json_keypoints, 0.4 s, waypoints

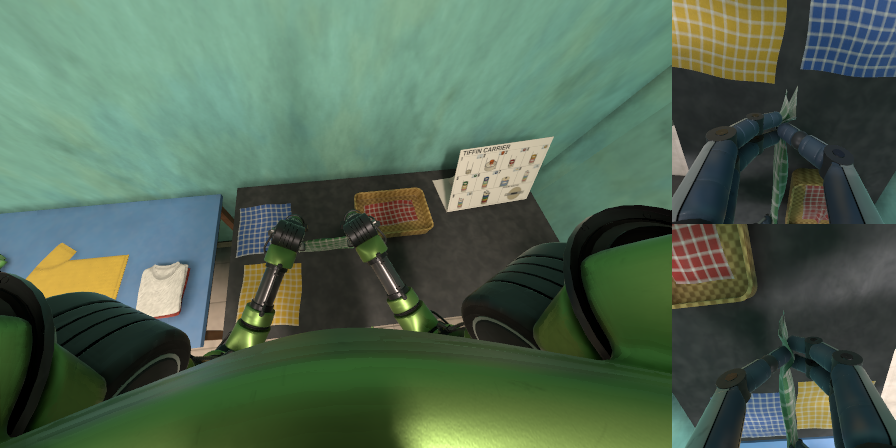R 403 -99 184, 0 0 -100, -100 1 0, 0, tips 0 -1 143, 12 12 145, -12 12 146. L 405 94 185, 0 0 -100, 100 -1 0, 0, tips 0 2 143, 12 -11 145, -12 -11 146. Base. Camera 93 -7 962, 43 -5 -90, -11 -99 0
{"right": {"points": [402.8, -99.1, 304.4, 413.2, -99.3, 184.5, 393.2, -99.2, 184.4], "thumb": [0.0, -0.6, 143.2], "index": [11.5, 11.5, 145.5], "middle": [-11.5, 11.6, 145.5]}, "left": {"points": [405.7, 94.3, 304.8, 415.4, 94.1, 184.8, 395.4, 94.3, 184.8], "thumb": [0.0, 1.8, 142.9], "index": [11.5, -10.7, 145.3], "middle": [-11.5, -10.6, 145.7]}, "base": [0.0, 0.0, 0.000]}

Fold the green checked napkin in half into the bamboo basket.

{"right": {"points": [390.5, -99.3, 307.4, 400.7, -99.5, 187.4, 380.4, -99.3, 187.4], "thumb": [0.0, 7.2, 139.0], "index": [11.5, 4.2, 142.6], "middle": [-11.5, 3.7, 142.5]}, "left": {"points": [392.6, 94.5, 307.8, 401.9, 94.4, 187.8, 381.9, 94.6, 187.9], "thumb": [0.0, -6.0, 138.9], "index": [11.5, -4.6, 143.3], "middle": [-11.5, -2.9, 142.7]}}
